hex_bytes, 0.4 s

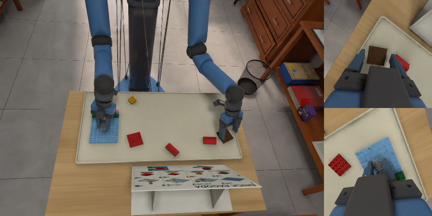R -158 891 444, -7 94 -34, -98 0 20, 30. L 431 897 445, 18 92 -35, -88 0 -47, 73. Base. Camera 949, 10 84 53, 99 -12 0

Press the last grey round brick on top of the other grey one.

7CC80F8767F97D4801FFB800800800800800800390800800800
